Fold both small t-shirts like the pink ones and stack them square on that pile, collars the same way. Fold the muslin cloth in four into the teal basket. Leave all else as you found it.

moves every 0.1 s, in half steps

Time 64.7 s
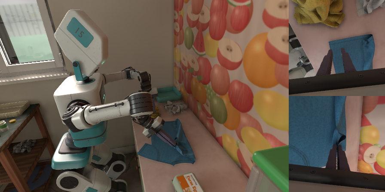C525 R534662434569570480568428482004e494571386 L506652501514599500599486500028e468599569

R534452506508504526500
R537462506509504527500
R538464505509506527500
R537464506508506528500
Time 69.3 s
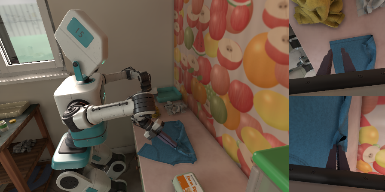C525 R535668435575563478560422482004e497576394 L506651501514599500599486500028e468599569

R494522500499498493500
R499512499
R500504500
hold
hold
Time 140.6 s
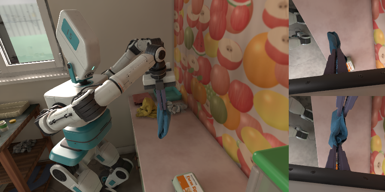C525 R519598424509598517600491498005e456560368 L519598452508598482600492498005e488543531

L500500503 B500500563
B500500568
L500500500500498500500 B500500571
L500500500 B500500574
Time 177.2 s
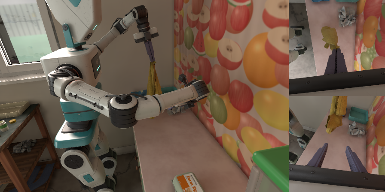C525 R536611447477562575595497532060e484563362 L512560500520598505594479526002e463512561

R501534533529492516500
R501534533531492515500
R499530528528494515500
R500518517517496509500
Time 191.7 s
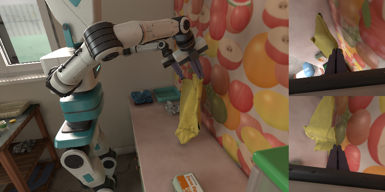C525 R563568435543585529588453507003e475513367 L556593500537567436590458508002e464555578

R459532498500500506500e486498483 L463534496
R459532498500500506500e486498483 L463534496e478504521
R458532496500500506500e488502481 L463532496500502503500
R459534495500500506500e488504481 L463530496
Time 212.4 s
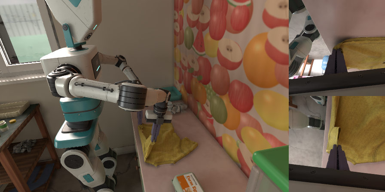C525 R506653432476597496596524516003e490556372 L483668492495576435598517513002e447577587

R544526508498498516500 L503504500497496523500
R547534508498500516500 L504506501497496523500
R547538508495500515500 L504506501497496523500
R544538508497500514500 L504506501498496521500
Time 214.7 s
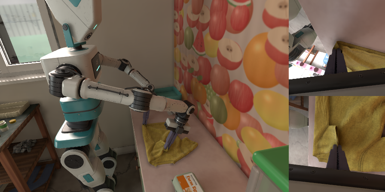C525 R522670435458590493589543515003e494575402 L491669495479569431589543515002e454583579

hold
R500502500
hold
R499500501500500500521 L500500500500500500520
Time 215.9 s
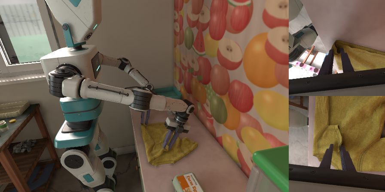C525 R523669435459591493590542516024e494575403 L490669495479570431589542516022e454581580

R531500506502500493500 L507496530
R531500506502500493500 L507496530
R531500506500500492500 L505496528
R531496506502500490503 L507494527501500499500
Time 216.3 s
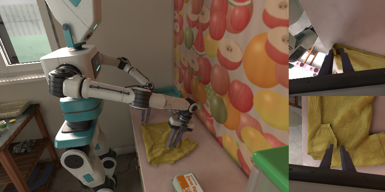C525 R529669436464593493592537516024e494575408 L492668502479570431589542516022e452580582

R531480503502500487500 L515478522509502492500
R528462503502500484500 L528462515516504485504
R528454503503500483500 L532456513519504482500
R527452505505500485500 L531458512520504481506
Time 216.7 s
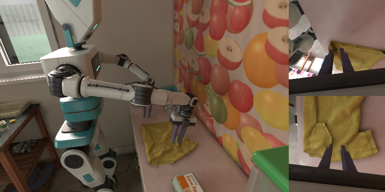C525 R536662437474597495595526516027e496569402 L497661506485578439593531517022e452573585

R525452506503500483500 L532458513520504481500e510452507
R525452506503500483503 L532456513520506481500
R525452503503500483500e502458470 L532454513520506481500
R525456503503500486500e500460480 L530458510519504482500
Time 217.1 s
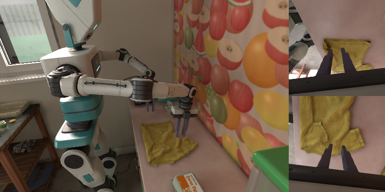C525 R542651439488599498598513517030e496560394 L504651509496588453598514517028e454563586

R514474503502500493500 L518476507512502489500
hold
R500502500500500500500 L500502500
hold
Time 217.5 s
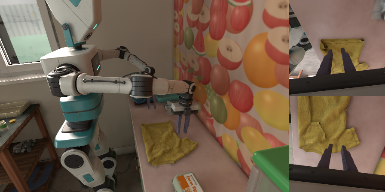C525 R544648439491600498598509517030e496557393 L506648510500590457598508517028e454560586

L497500494500500500494
L486510471508500500500
L476520449516502499487
L473522437518502499500
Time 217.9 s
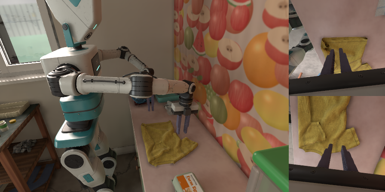C525 R544648439491600498598509517030e496557393 L503650504500593463598507517015e459560583

L470522437520500498493
L470520437520500498500e556492440
L470520437520500498493
L470522437521500499500
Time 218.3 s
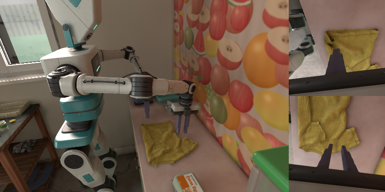C525 R544648439491600498598509517030e496557393 L497655490502597477598502517000e471559569

L471522441518500499500
L482530464511500500500
R500500500 L495540489507500502500
L499544499504500501500
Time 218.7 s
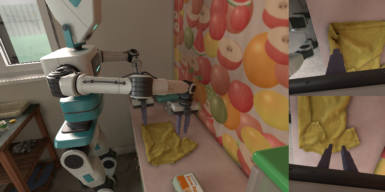C525 R544648439491600498598509517030e496557393 L493662482502599488598501517000e478563556

L499542499503500500500
L499542499503500500500
L499538501504500501500
L500524514
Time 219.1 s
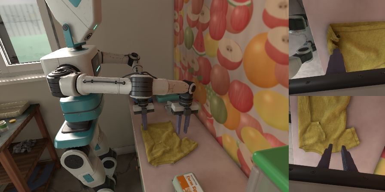C525 R544648439491600498598509517030e496557393 L493671482501600491598501517000e478569553

L499510531e493496518
L501502538e491488525
L501502538
L499502537
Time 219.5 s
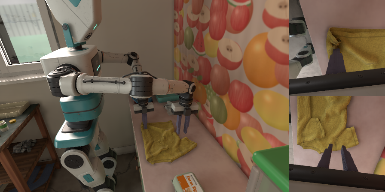C525 R544648439491600498598509517030e496557393 L493673489501600491599501517000e476567558

L501500538
L504500538
L504500538
L504500538
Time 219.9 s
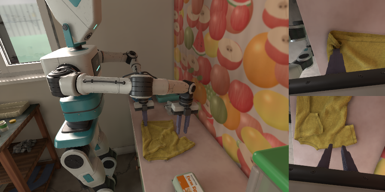C525 R544648439491600498598509517030e496557393 L493673497501600491599501517000e473566565

L504500538
L504500535
L504500533
L501500521
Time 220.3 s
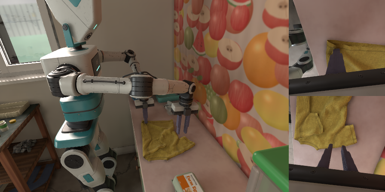C525 R544648439491600498598509517030e496557393 L494673505501600491599501517000e469565570

hold
L500500500
hold
hold
R513488502500502497500 L510472504503500500510e503476503
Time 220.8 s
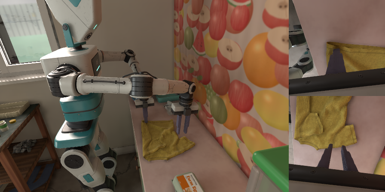C525 R544648439491600498598509517030e496557393 L494673506501600491599501517000e469565571

R523476503500504494500 L520444509504500499520e503458506
R527470505500504494500 L522432509504502499500
R525470503501502496500 L522434509506500500522
R527472502501504496500 L538440502504500501500
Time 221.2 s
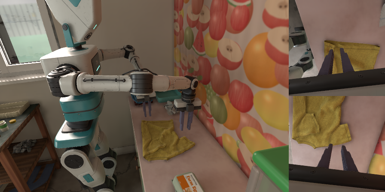C525 R549642440494600499599506515030e497554395 L499659508502600494599499517022e469556572

R527474502500504494500 L557444495504500501503
R525474503500504494500 L565444490
R525474503502504493503 L564444488503500500500
R525472503502504493500 L562444490503500500500
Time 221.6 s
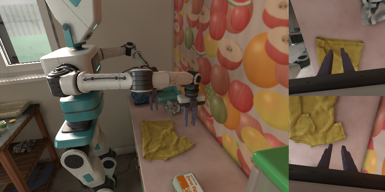C525 R555636440499600500599501511030e497552396 L512646507501600497599500517025e473551567

R525472503500504494500 L564446491503500500505e520472464
R525474503500504494500 L564446491503500500500e522474459
R525474503 L564444491503500500500
R527472502500504494500 L564444491503500500500
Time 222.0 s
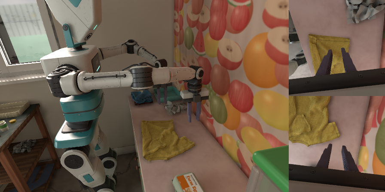C525 R561630441503600500600497509033e497550400 L526634504500600499599500517030e477546559

R523476503500504494500 L558450491
R514486500 L535468494501500499500
R504496499 L510490499501500499503
R500500500
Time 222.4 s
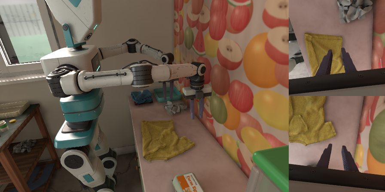C525 R564627441505600500600495507033e497549401 L534627503500600500599500517030e480544553

hold
L501500501
hold
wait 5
R497500500
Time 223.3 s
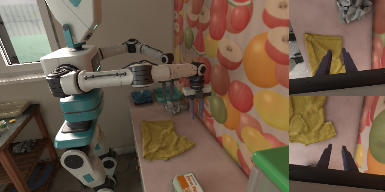C525 R564627441505600500600495507033e497549401 L534627503500600500599500517033e480544553

hold
R500500500
hold
L500502500
R500506500 L500508500
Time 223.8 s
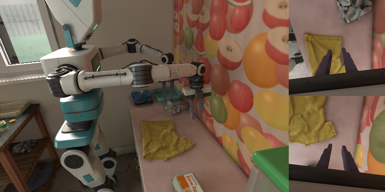C525 R563627441505600500600495507033e497549401 L534627503500600500599500517033e480544553

R500518500e500516497 L500518500e500514497
R500532500e500530497 L500530500e500528497
R501542499e500540497 L500540500e500540497
R503548500e500546500 L500548500e500548500
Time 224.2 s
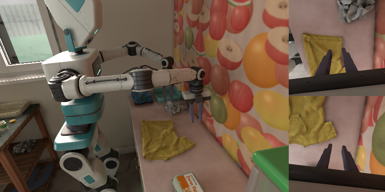C525 R563633441505600500600495507033e497555401 L534633503500600500599500517033e480550553

R500550500e500546500 L500552500e501548499
R500546500e500542497 L500546500e500542497
R500544500e500542497 L500542500e500542500
R500534500e500536497 L500534500e500538500
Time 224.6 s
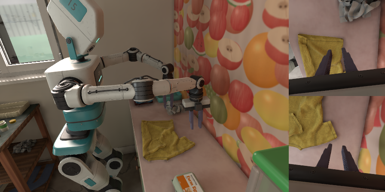C525 R563644441505600500600495507033e497565401 L534644503500600500599500517033e480560553

R500532500e499532499 L500532500e500534500
R501532501e500532500 L500532500e500532497
R501538501e500538500 L500540500e500538497
R500540500e500542497 L500542500e500542500
